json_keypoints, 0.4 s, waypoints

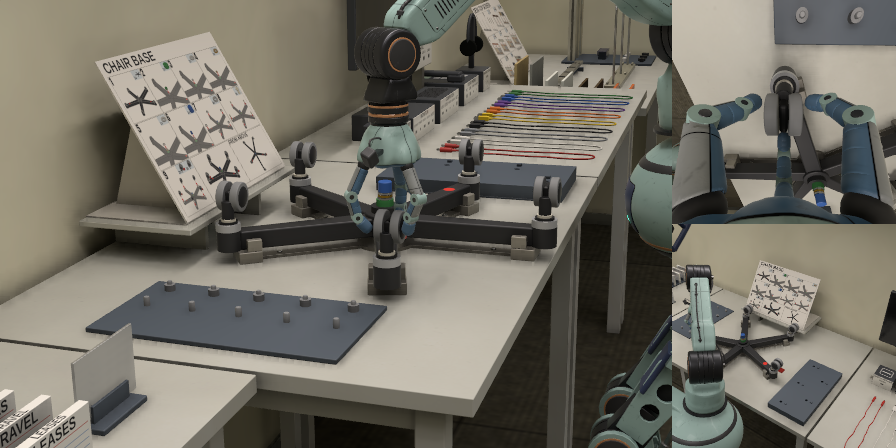R 376 479 114, -2 3 -100, 86 -50 -3, 57, tips 0 -37 146, 31 18 146, -32 18 146. Base. Camera -111 2016 582, 34 -90 -28, -94 -34 -2
{"arm": {"points": [378.0, 475.4, 233.8, 342.7, 498.5, 115.1, 408.8, 460.0, 112.6], "thumb": [0.0, -36.8, 146.1], "index": [30.5, 18.0, 146.4], "middle": [-31.7, 18.3, 146.4]}, "base": [0.0, 0.0, 0.000]}

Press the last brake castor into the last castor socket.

{"arm": {"points": [377.9, 474.7, 270.9, 343.4, 497.3, 152.2, 408.0, 459.7, 149.8], "thumb": [0.0, -35.3, 146.1], "index": [30.8, 18.3, 146.4], "middle": [-31.3, 18.4, 146.4]}, "base": [0.1, 0.2, 0.000]}
